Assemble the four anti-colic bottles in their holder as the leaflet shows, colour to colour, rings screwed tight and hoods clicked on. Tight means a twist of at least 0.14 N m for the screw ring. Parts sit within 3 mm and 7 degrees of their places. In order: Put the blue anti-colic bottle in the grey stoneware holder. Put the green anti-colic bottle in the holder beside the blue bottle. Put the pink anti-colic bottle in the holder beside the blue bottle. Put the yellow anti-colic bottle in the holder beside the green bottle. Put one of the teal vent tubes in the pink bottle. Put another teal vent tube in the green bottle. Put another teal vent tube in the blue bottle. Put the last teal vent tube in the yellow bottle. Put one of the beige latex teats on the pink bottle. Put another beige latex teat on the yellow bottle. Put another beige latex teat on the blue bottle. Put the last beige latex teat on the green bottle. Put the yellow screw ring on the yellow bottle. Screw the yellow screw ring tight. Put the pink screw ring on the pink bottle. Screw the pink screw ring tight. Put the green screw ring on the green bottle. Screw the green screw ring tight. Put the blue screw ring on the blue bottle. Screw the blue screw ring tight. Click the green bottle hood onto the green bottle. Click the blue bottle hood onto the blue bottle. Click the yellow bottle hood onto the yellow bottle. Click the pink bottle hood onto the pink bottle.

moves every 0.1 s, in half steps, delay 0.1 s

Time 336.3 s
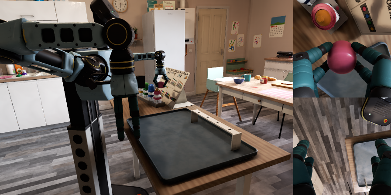C517 R486551360500600500484500599112t519434631i519566631m481566631r481434631e410497368 L523577584501600499598499482030t519523630i519476631m481476631r481524631e447528605

L473522564503488501500
L486526531
L494516513
Lt499482494i501530486m501531486r501470487
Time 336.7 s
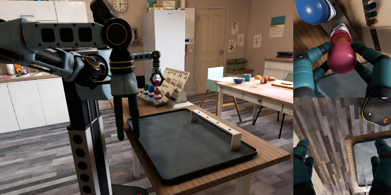C517 R486551360500600500484500599112t519434631i519566631m481566631r481434631e410496368 L518580594500600499599500489030t519523630i519476631m481476631r481524631e443529604

hold
hold
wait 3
L501498497
hold
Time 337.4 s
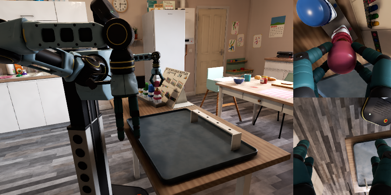C517 R486551360500600500484500599112t519434631i519566631m481566631r481434631e410496368 L518580595500600500599500489031t519523630i519476631m481476631r481524631e442529604

hold
Li501530486m501531485r501470486
Li501530486m501531485r501470486
Li501530487m501531486r501470487
L498504501i501530487m501531486r501470487
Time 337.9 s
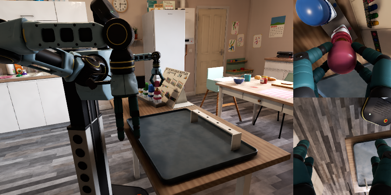C517 R486551360500600500484500599112t519434631i519566631m481566631r481434631e410496368 L518580594500600500599500489031t519523630i519476631m481476631r481524631e443529604

L498520501i501530487m501531486r501470487
L497538502i501530487m501531486r501470487
L497550502i501530487m501531486r501470487
L497550502i501530487m501531486r501470487
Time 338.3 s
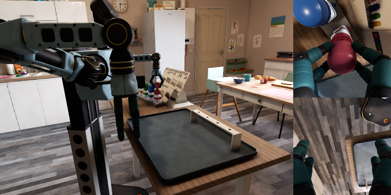C517 R486551360500600500484500599112t519434631i519566631m481566631r481434631e410496368 L518585595500600500599500489031t519523630i519476631m481476631r481524631e442528604

L498544501i501530487m501531486r501470487
L497534499i501530487m501531486r501470487
L499522498500500500500i501530486m501531486r501470486e503504501
Li501530486m501531486r501470486e500506500
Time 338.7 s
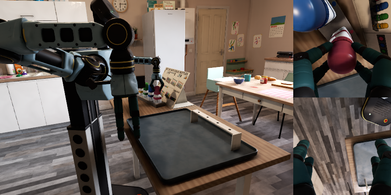C517 R486551360500600500484500599112t519434631i519566631m481566631r481434631e410496368 L518591595500600500599500489031t519523630i519476631m481476631r481524631e443528604

L500502500i501530486m501531486r501470486
L500496500i501530487m501531486r501470487
L500492500i501530487m501531486r501470487
L500488500i502530487m501531486r502470487
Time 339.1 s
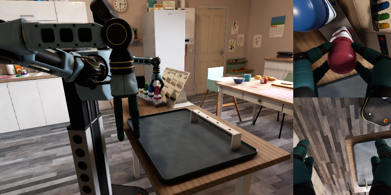C517 R486551360500600500484500599112t519434631i519566631m481566631r481434631e410497368 L518591595500600500599500489031t519523630i519477631m481476631r481524630e443529604

L498488501i502530487m502531486r502470487
Li502530487m502531486r502470487
Li502530487m502531486r502470487
Li502530487m502531486r502470487
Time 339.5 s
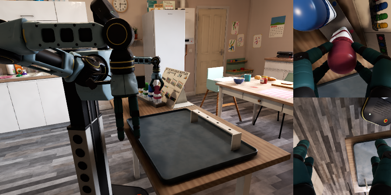C517 R486551360500600500484500599112t519434631i519566631m481566631r481434631e410497368 L518589595500600500599500489031t519523630i519477631m481476631r481524630e442529604

L500498500i502530487m502531486r502470487
Li502530487m502531486r502470487
L500500500i502530487m502531486r502470487
L500506500t499482494i502530487m502531486r502470487
L500510500i502530487m502531486r502470487
L500510500i502530487m502531486r502470487
L499508498t500491498i501516495m501516495r501484495
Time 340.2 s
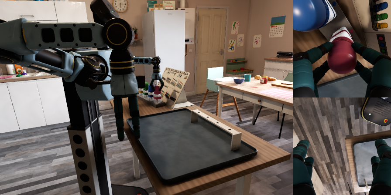C517 R486551360500600500484500599112t519434631i519566631m481566631r481434631e410497368 L518590595500600500599500489031t519523630i519477631m481476631r481524630e443528604

Lt501500500i500499500m500501500r500499500
Lt500502500i500498500m500498500r500502500
L498502501t500504500i500496500m500496500r500504500
Lt499508500i500492500m500492500r500508500
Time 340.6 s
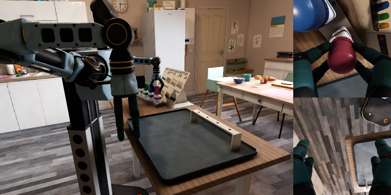C517 R486551360500600500484500599112t519434631i519566631m481566631r481434631e410497368 L518591595500600500599500489035t519525631i519474631m481474631r481527631e443528604

Lt499509500i500491500m500491500r500509500
Li500494500m500494500r500506500
Lt500502500m500498500r500502500
L499486498
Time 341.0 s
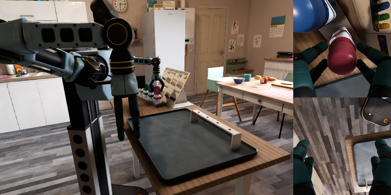C517 R486551360500600500484500599112t519434631i519566631m481566631r481434631e410497368 L518591595500600500599500489052t518534631i519466631m481466631r481534631e443528604

L500464500
L495430496e496504498
L490398490e496504498
L478378478t500510500i500490500m500490500r500510500e494504497
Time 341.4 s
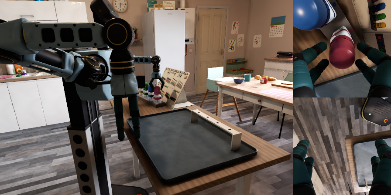C517 R486551360500600500484500599112t519434631i519566631m481566631r481434631e410497368 L518584594500600500599500489052t519534631i519466631m481466631r481534631e442529603

L462372462e481484495
L453386455e480470493
Re500498500 L457408458t500503500r500504500e479460491
L468440468e487466494
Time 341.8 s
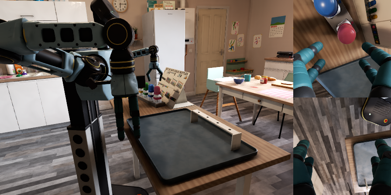C517 R486551360500600500484500599112t519434631i519566631m481566631r481434631e410496368 L512564589501600501599499489070t519543631i519457631m481457631r481543631e438525602

L483466482
hold
hold
hold
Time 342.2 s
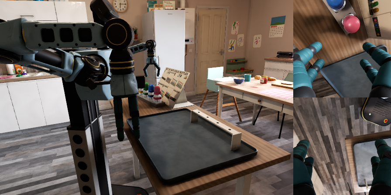C517 R486551360500600500484500599112t519434631i519566631m481566631r481434631e410496368 L509559586500600500599500489071t519544631i519456631m481456631r481544631e437523602

hold
hold
hold
hold
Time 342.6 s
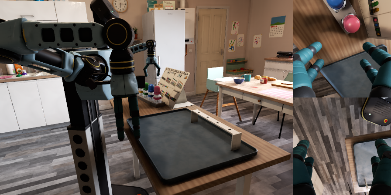C517 R486551360500600500484500599112t519434631i519566631m481566631r481434631e410496368 L509558586500600500599500489071t519544631i519456631m481456631r481544631e437523602

hold
hold
hold
hold
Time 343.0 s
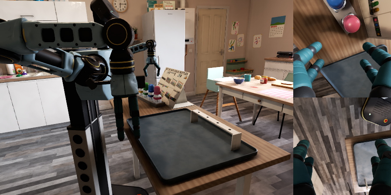C517 R486551360500600500484500599112t519434631i519566631m481566631r481434631e410496368 L509558586500600500599500489071t519544631i519456631m481456631r481544631e437523602

done
